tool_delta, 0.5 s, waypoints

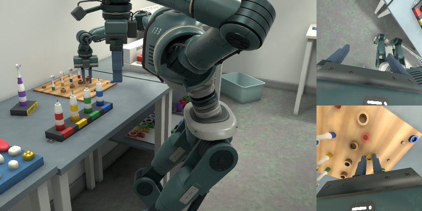R -336 544 1523, 0 100 0, 97 0 24, 18. L -92 243 768, 0 100 0, -8 0 100, 110. Base. Camera 1381, 1 40 92, 100 -1 0

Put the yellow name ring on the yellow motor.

R445491407500500500495 L500500500 B500500500
